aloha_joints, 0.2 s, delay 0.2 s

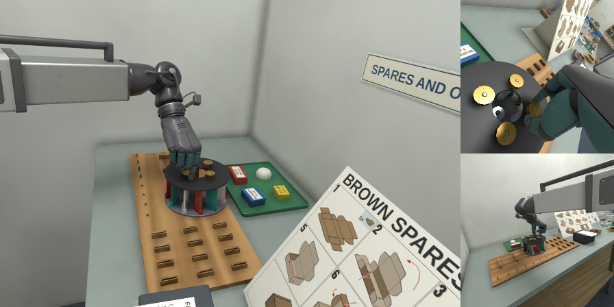R joints -9 86 171 -36 -91 97, 710 -1 959, 0 1 -100, 6 -100 -1, 6, tips 16 28 122, 16 67 123, 7 32 70, -8 28 66, -17 31 57. Torso joints 705. Base. Camera 439 -605 1335, 49 76 -43, 86 -50 9
[-0.165, 1.501, 0.171, -0.634, -1.581, 1.694, 0.07, 0.016, 0.028, 0.122, 0.016, 0.067, 0.123, 0.007, 0.032, 0.070, -0.008, 0.028, 0.066, -0.017, 0.031, 0.057, 0.705, 0.000, 0.000, 0.000]

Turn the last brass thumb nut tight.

[-0.087, 1.491, 0.086, -0.466, -1.025, 0.860, 0.09, 0.015, 0.029, 0.122, 0.015, 0.065, 0.123, 0.006, 0.036, 0.087, -0.009, 0.031, 0.078, -0.017, 0.033, 0.070, 0.705, 0.000, 0.000, 0.000]
